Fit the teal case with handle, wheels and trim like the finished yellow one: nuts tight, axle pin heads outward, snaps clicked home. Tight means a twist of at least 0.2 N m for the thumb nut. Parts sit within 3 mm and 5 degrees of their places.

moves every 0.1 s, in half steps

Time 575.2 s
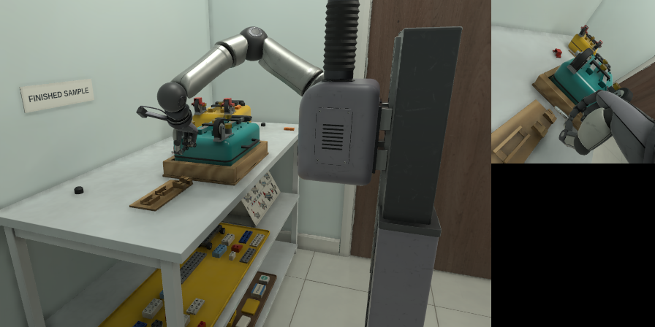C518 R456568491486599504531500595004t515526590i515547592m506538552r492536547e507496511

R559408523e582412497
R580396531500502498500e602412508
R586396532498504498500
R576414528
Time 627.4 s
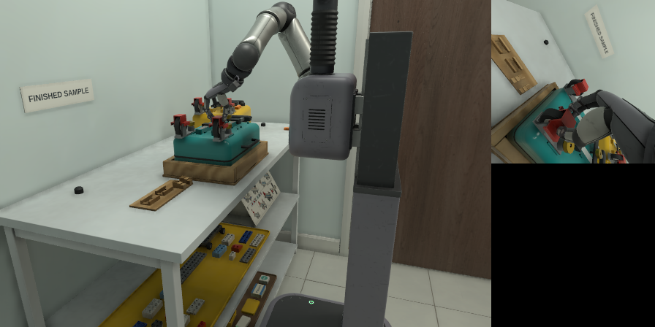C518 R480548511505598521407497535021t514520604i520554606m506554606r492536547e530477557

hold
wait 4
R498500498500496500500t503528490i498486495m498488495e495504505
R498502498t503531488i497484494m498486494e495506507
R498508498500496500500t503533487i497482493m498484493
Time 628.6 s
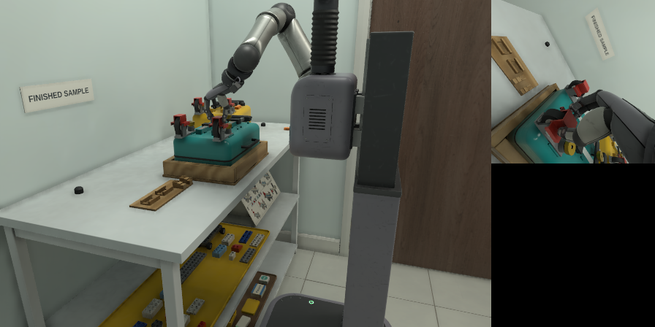C518 R480549510504598521406496533020t512521604i519553605m503553605r492536547e529477558

R500532500
R500532500
hold
R500520502
R500510502
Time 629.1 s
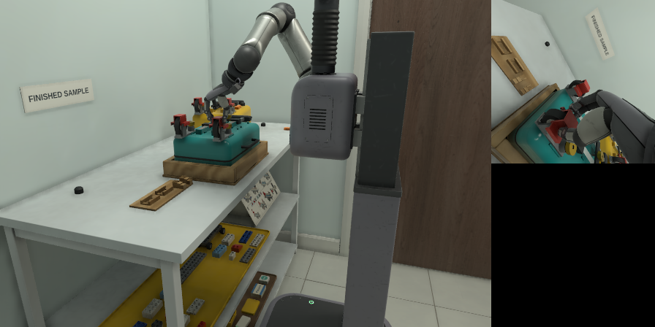C518 R480550510504598521406496534019t511521604i519553605m503553605r492536547e528477557

R500500502
R500492502
R500492500
hold
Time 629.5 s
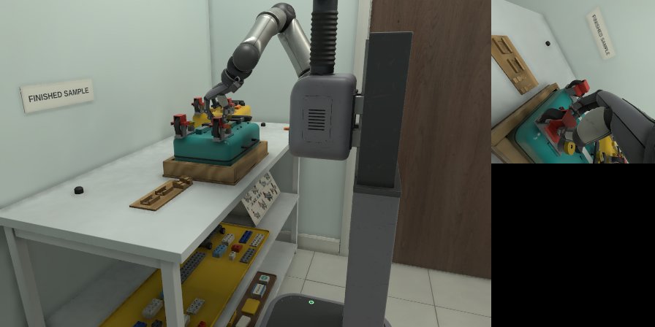C518 R480549511505598521406498533020t512520605i519553605m503553605r492536547e530477558

hold
hold
Rt503532487i498483494m501484492
hold
hold
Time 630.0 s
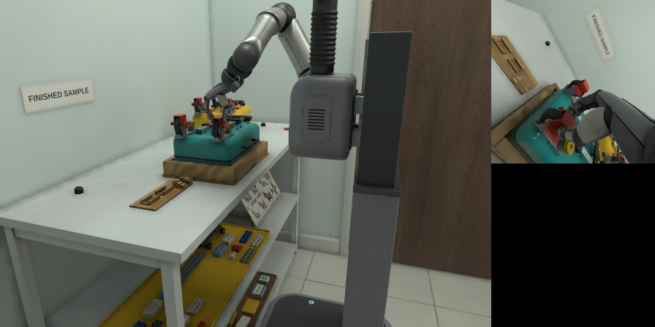C518 R480549511505598521406498533020t513520605i520553606m506553606r492536547e530477558

hold
hold
R500500498
hold
hold
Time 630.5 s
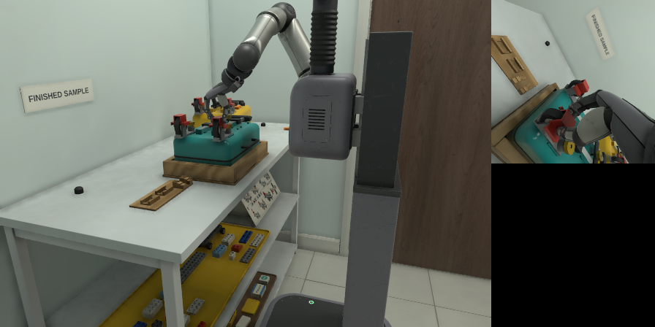C518 R480549511505598521406497534020t513520605i520553606m506553606r492536547e530477558

R500498498
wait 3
R500500498
Rt501524492i499488496m499488495
Rt500507499i500497499m499496499
Rt500499500i500501500m500501500
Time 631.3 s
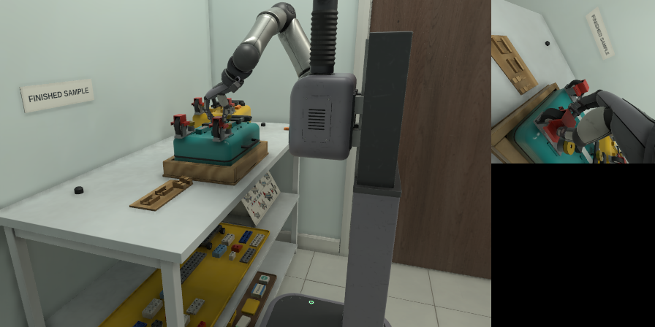C518 R480549511505598521406497534020t513520605i520553606m506553606r492536547e530477558

Rt500498500i499502500m500502500
Rt500497500i499503500m500503500
Rt500497500i499505500m500505500
Rt500493499i500510499m500510499r500499504
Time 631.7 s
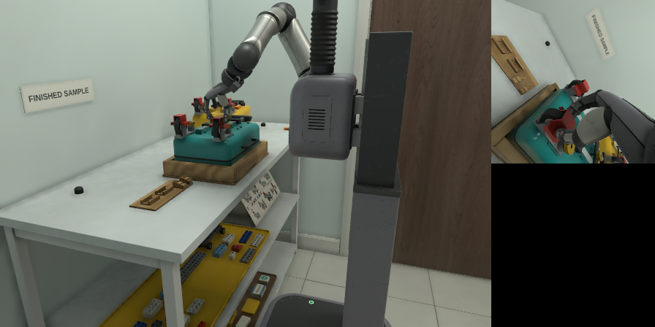C518 R480549511505598521406497533028t513516605i519557606m506557606r492536547e530477558

Rt500496499i500508499
Rt500499500r500499504
Rm499501500r500499504
R500494500r500499504
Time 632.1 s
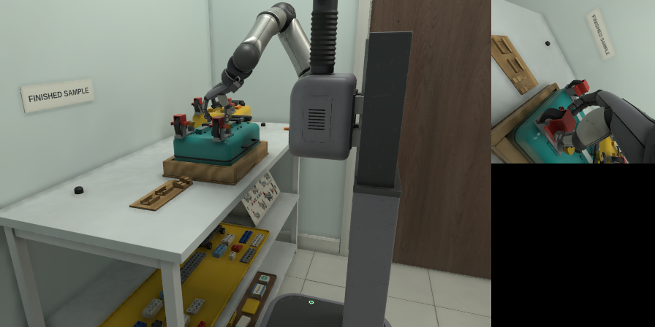C518 R480549511505598521406497533039t513513605i519565605m506565605r492535552e530477558

R500478500r500499503
R500462498m500501500
R500454498r500500501
R500456498t500499500r500500501
